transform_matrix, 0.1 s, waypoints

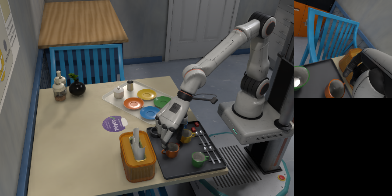R 610 277 831, 1 0 -100, 83 56 1, 41, tips 22 24 170, 21 110 171, 9 62 105, -14 57 94, -31 55 85. Base. Camera 951 1082 1655, -22 -79 -57, -97 25 3
matrix: -0.565 0.825 0.012 0.610 0.825 0.565 0.003 0.277 -0.004 0.011 -1.000 0.831; gripper: 0.041; thumb: 0.022 0.024 0.170; index: 0.021 0.110 0.171; middle: 0.009 0.062 0.105; ring: -0.014 0.057 0.094; little: -0.031 0.055 0.085
base: 0.000 0.000 0.000

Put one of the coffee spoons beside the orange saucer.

matrix: -0.543 0.840 0.011 0.604 0.840 0.543 0.002 0.278 -0.004 0.010 -1.000 0.833; gripper: 0.035; thumb: 0.022 0.028 0.163; index: 0.022 0.104 0.161; middle: 0.008 0.062 0.105; little: -0.030 0.056 0.084
